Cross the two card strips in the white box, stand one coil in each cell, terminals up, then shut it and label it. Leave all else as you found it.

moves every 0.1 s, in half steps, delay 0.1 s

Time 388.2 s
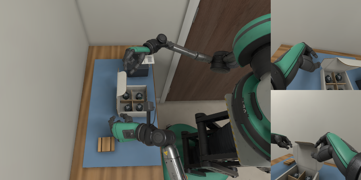C560 R496654363460543419428431498009t516530624i515564623m507543570r490540564l479538556e611670389 L485659310475567570594500534007t515469624i515437625m507457574r490459566l478461560e551629205

R482500532499514464500i500500502m500500502r500500501
R481502518499516464500m500500502l500501501
R479504516499516464500i500500501m500500502
R477510519499514464500m499500502
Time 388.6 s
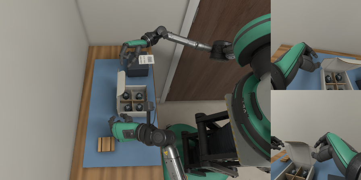C560 R492654371466553423411454507008t515530624i516563625m507543572r490540566l479539559e610664401 L485659310475567570594500534007t515469624i515437625m507457574r490459566l478461560e551629205

R475516521499514464500m499501502
R479516518501516463500
R480514514501518463500
R483512509502516465500
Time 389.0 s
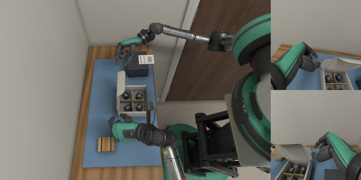C560 R487658375473562426404479517008t515530624i516563625m506544574r490540566l479539559e606656409 L485659310475567570594500534007t515469624i515437625m507457574r490459566l478461560e551629205

R485512507500514469500
R489508506500512476500
R493506505501508484500
R498502502500504492500
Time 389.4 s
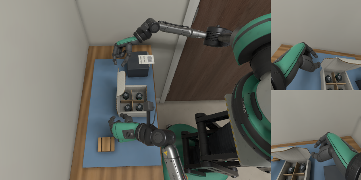C560 R485660377479566428404498527008t515530624i516563625m506544574r490540566l479539559e600652413 L485659310475567570594500534007t515469624i515437625m507457574r490459566l478461560e551629205

R500500500
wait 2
Lt500502501i500497501
Lt500510502i500487502m499500510r500501504l501501501
Lt500523502i501476502m498486534r499499524l502503513
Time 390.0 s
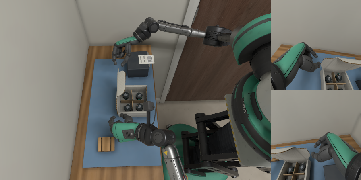C560 R485660377480567429404500528008t515530624i516563625m506544574r490540566l479539559e599651414 L485659310475567570594500534007t515469624i515437625m507457574r490459566l478461560e551629205

Lt500536500i502470501m496456548r497474550l499491538
Lt501531498i505471497m498442539r495448551l494460547
Li505483498m499449518r498436531l491434529
Lt500510498i504490498m501478504l494444506
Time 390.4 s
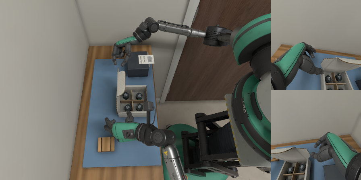C560 R485660377480567429404500527008t515530624i516563625m506544574r490540566l479539559e599651414 L485659310475567570594500534074t515502625i517406627m503421623r488440614l478454597e551629205

Li502495499m501490499r502481499l498473495
Lr501493498l500491495
hold
Rt500499501i500502501m500500501 Lt500501500
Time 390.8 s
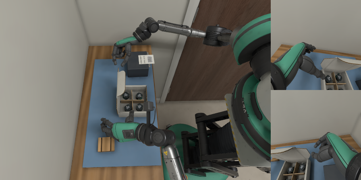C560 R485660377480567429404500527008t515530624i516563625m506544574r490540566l479539559e599651414 L485659310475567570594500534096t515511623i521395624m504395626r488396622l472400605e551629205

Rt500490502i500513502m500500510r500499505l500500502
Rt500475502i500524502m499509531r499502527l501498515
Rt501467500i503533499m498537547r497528551l499509538
Rt501469498i503530497m498560540r497556550l494541547
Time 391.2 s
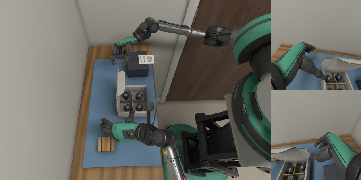C560 R485660377480567429404500527023t515521626i516575627m506543586r490538573l479538563e599651414 L485659310475567570594500534096t515513623i521395624m504394625r488393621l472399604e551629205

Rt500478496i502520496m499554520r499559529l491562530
Ri503509498m500528504r500541507l494552508
Rm500511499r500519498l499526495
Rt500498500r500509498l501512494
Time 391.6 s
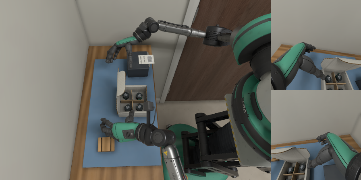C560 R485660377480567429404500527096t515489623i519604625m504603626r488598623l471593608e599651414 L485659310475567570594500534096t515512623i521395624m504394625r488393621l472399604e551629205

Ri501501500r500505499l500507496
hold
R500498498502496500500t500512502i500495501m500494500r500494500l500493503 L500500502500504500500t500493501i500505501m500506500r500506500l500506503
R499496494504490499500t500514502i500489501m500489500r500488500l500489505 L497500507498510500500t500487501i500511501m500512500r500512500l500511505
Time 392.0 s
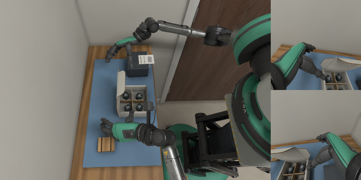C560 R485660377480567429404500527096t515487623i521606624m504606626r488607622l472602603e599651414 L485659310475567570594500534096t515512623i521395624m504394625r488393621l472399604e551629205

R500494488506482499500t500514501i500488501m500489500r500488500l500489505 L494498509494518499500t500486501i500512500m500512500r500513500l500511505
R499492482508476499500m500489500r500488500l500490502 L492496514489526498500t500489501i500511500m500512500r500512500l500511502
R498492480510472498500t500504500i500492499m500488500r500488500l500489500 L491496516489530498500i500511500m500512500r500513500l500512501
R498492480510472500500i500490500m500488500r500488500l500490500 L492496520490532500500i500513500m500512500r500512500l500511500
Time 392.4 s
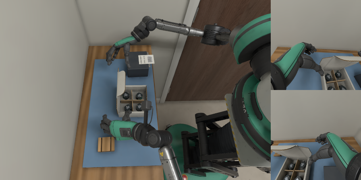C560 R485660375488570429401500516077t515502626i521593626m504594626r488594622l473588609e596649414 L485658312484570570597500522076t515499625i521408625m504407625r488407621l472412609e550627205

R499494472508476500500t500501498i500490500m500488500r500488500l499490499 L493498526492526500500t500499498i500512500m500512500r500512500l500511500
R500502457506484499500t500507499i500489500m500488500r500488500l500489500 L495502540494518499500t500493499i500512500m500512500r500512500l500511500e475486527
R501506453504490499500t500510500i500489500m500488500r500488500l500488500 L499506547498510498500t500490499i500512500m500512500r500512500l500511500e474496535
R500508457t500511500i500488500m500487500r500488500l500495500 L500508543t500489500i500512500m500512500r500512500l500504500e480504534
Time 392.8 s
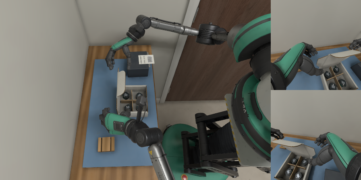C560 R485659369500574433400500500060t515506625i521581626m504579626r488578622l472574609e589648413 L484658318497574567600501504057t515494625i521423625m504422625r488422621l472426610e546623209

R501504471t500512500i500487500m500487500r500488500l500495500 L499506529t500488500i500511500m500512500r500511500l500505500
Rt500511500i500489500m500494500r500495500 Lt500488500i500505500m500505500r500505500
R502500498t500512500i500494500m500495500r500496500 L500500502t500488500i500504500m500505500r500504500
Rt500512500i500496500 Lt500489500
